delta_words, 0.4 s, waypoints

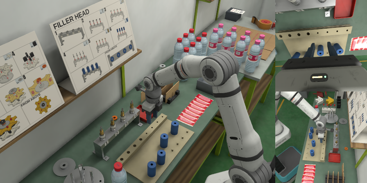R 60 943 960, 0 100 0, 59 0 80, 43. Base. Camera 1084, -1 63 78, 100 1 0

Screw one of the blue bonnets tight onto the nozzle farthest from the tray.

R right 58 down 40 near 57 tipaway 0 open 10
